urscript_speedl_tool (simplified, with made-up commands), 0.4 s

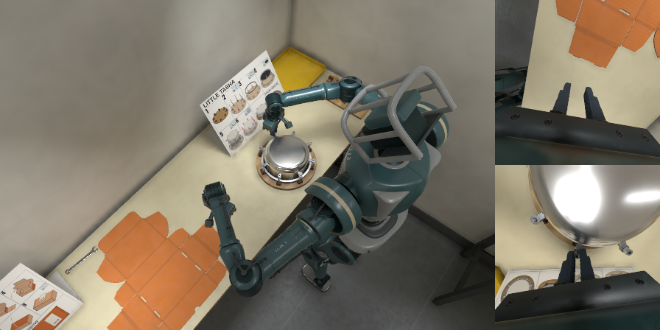R 37 1276 867, 0 100 0, -53 0 -85, 10. L -171 1216 454, -1 100 -1, -85 0 53, 26. Base. Camera 1381, -6 88 48, 100 6 0

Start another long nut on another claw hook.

right: speedl(in_tool([0.001, 0.001, 0.001, 0.01, 0.00, 2.23]), a=5)
right: rq_move(254)
left: speedl(in_tool([0.000, 0.000, 0.000, 0.00, 0.00, 0.00]), a=5)
left: rq_move(194)
set_base([0.000, 0.000, 0.000])
